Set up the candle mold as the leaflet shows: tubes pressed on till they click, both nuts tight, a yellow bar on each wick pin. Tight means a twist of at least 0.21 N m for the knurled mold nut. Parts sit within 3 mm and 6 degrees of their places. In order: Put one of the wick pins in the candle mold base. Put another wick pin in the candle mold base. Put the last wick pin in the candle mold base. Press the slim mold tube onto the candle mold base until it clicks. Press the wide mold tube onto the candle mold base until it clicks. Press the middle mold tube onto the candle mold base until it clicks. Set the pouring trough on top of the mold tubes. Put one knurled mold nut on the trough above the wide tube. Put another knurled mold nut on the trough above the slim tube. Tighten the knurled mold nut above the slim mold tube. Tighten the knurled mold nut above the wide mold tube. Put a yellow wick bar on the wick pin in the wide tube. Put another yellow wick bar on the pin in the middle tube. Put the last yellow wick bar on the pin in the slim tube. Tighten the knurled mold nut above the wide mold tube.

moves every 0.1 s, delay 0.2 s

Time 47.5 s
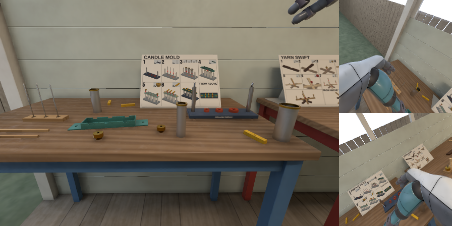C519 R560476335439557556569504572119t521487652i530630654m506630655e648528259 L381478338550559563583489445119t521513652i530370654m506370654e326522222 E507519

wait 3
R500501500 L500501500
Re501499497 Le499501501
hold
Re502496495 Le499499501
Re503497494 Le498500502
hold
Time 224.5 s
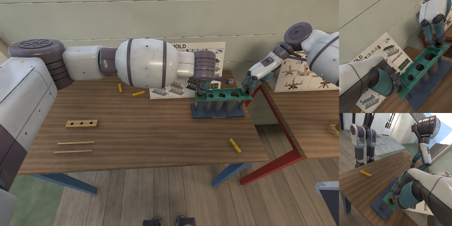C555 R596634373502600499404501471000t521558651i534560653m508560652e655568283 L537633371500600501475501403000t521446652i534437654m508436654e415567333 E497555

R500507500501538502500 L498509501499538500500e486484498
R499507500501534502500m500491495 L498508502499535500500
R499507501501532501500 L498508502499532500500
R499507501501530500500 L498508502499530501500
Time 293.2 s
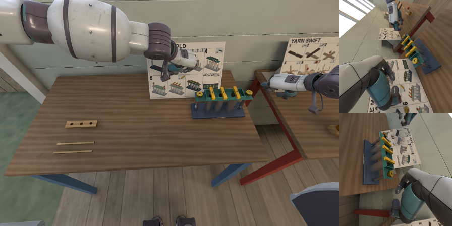C555 R620633366531588535425500566008t524538633i526578635m509554593e671541237 L511614383486588545405500469009t524462634i526421635m509446593e387533323 E497555

R500485519499487500500
R500483523499484500500
R500480526500483500500
R500480526500482500500
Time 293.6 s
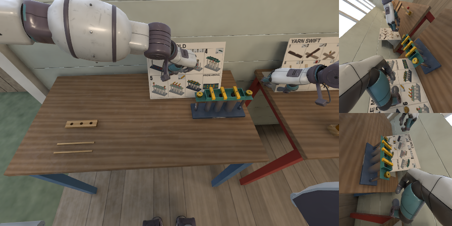C555 R620628372526588539416500555008t524538633i526578635m509554593e671543239 L511614383485588545405500469009t524462634i526421635m509446593e387533324 E497555

R500480526500483500500
R500481524500484500500
R500485519500487500500
R500490513500491500500
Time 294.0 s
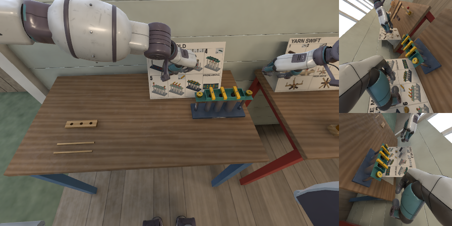C555 R620619384515588544405500532008t524538633i526578635m509554593e670550247 L511614383485588545405500469009t524462634i526421635m509446593e387533323 E497555

R500495507500495500500
hold
R500500500
hold
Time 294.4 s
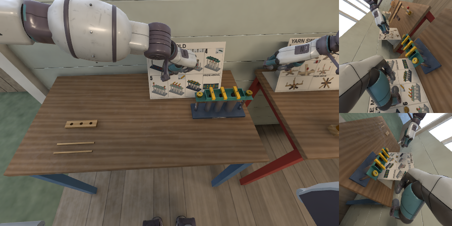C555 R620615388509588546402500520008t524538633i526578635m509554593e668555254 L511614383485588545405500469009t524462634i526421635m509446593e387533323 E497555

hold
Rt500496505i499506507m499500505
Rt500483516i500521517m499504525
Rt502464520i502539518m498531551
Rt499461513i506540509m500559551
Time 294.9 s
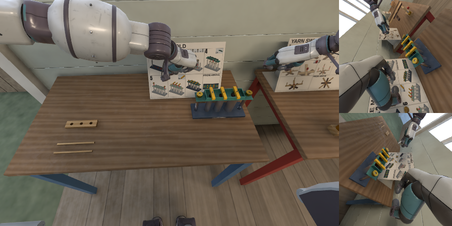C555 R620615389510588546402500520008t524538633i526578636m509554593e668556254 L511614383485588545405500469009t524462634i526421635m509446593e387533323 E497555

Rt498470503i507527500m501568532
Rt497483498i506511498m503540511
Ri503504499m502521501
Rt499495499
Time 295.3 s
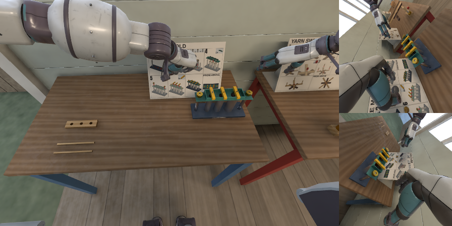C555 R620615389510588546402500520091t524499654i530623655m507597651e668556254 L511614383485588545405500469009t524462634i526421635m509446593e387533323 E497555

hold
hold
hold
R498501499499503500500t500508502i500493501m500497500
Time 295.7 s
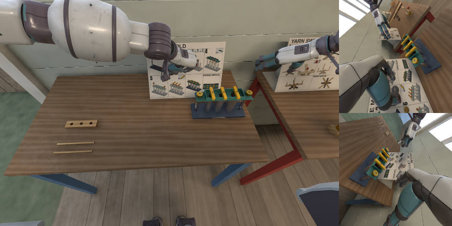C555 R620615389510588546402500520119t522486652i534630653m509630655e668556254 L511614383485588545405500469009t524462634i526421635m509446593e387533323 E497555

R495503498498506501500t500512502i500490501m500494500
R493504496496509501500t500513501i500488501m500491500
R492505495496510501500t499511500i500490500m500490500
R490505495496512502500t499510500i500490500m500489500
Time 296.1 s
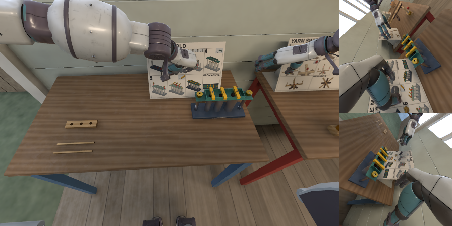C555 R618616388512589543403500526107t522495654i534621655m509625655e668555254 L511614383485588545405500469009t524462634i526421635m509446593e387533323 E497555

R489506494495513503500t500510500i500490500m500489500
R490506494495513503500t500510500i500489500m500489500
R491506495495513503500t500510500i500489500m500489500e500497501
R491506495495513503500t500509500i500489500m500489500e500497501
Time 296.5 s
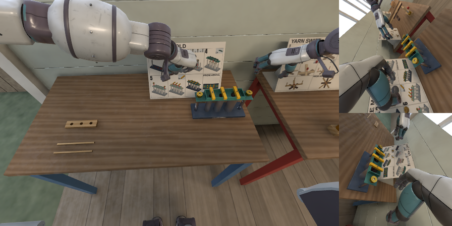C555 R615619385516592535409500541084t521507654i534609655m509613655e668555253 L511614383485588545405500469009t524462634i526421635m509446593e387533323 E497555

R491506495496513503500t500508500i500489500m500489500
R490506494496513503500t500508500i500489500m500490500
R490506494496513504500t500509500i500495500m500490500 L500500500
R491506494496513504500t500509500i500495500m500495500
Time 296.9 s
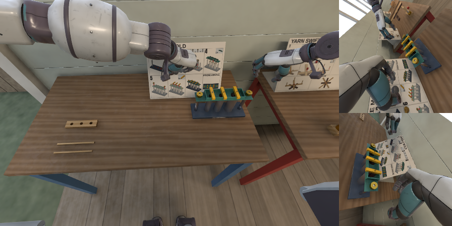C555 R611621383517595525419499558058t521518654i534595655m509599655e668554254 L511614383485588545405500469009t524462634i526421635m509446593e387533323 E497555

R491507494496513504500t500503500m500495500
R491507494497513504500t500504500i500497500m500496500
R491506494497513504500t500503499m500497499
R491506494497513504500t500501500m500499500
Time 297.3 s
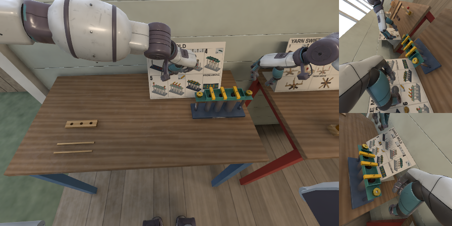C555 R606625379515598515434499575040t521527654i534587655m509589655e668555254 L511614383485588545405500469009t524462634i526421635m509446593e387533323 E497555

R491506494497513504500t500501500m500499500
R491507494497513505500
R491506495497513505500
R491506494497513505500
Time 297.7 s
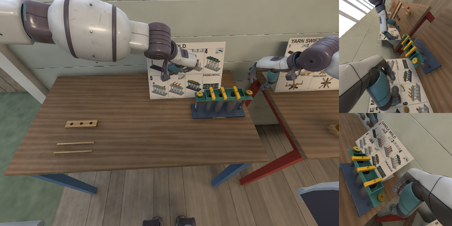C555 R602627376511599507450499587036t521530653i534586655m509586654e668556254 L511614383485588545405500469009t524462634i526421635m509446593e387533323 E497555

R492506494498513505500
R492507494498512504500
R493506495498511504500
R495504496499508503500
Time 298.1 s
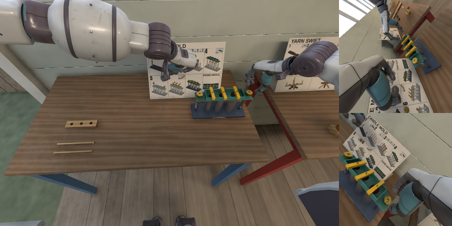C555 R599630374505600502466500594036t521530653i534586655m509586654e667557254 L511614383485588545405500469009t524462634i526421635m509446593e387533323 E497555

R497502497500505502500
R498501498500503501500
hold
R500501500
